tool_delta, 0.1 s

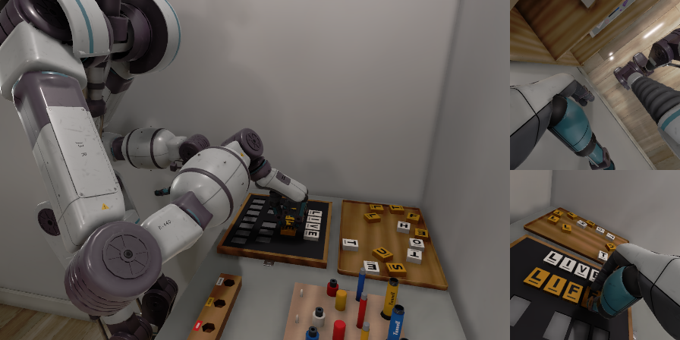R 99 496 884, 5 99 14, 96 -1 -28, 5, tips 21 40 153, 24 76 155, 9 55 79. L -291 606 1173, -73 63 27, -62 -78 12, 119, tips 21 14 152, 30 -130 154, 6 -130 154. Base. Camera 1374, 0 36 93, 100 -1 0

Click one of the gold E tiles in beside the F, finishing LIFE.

R500501502500500500495t502518494i502483494m500500500 L500500500t500500500m500500500 B500500500
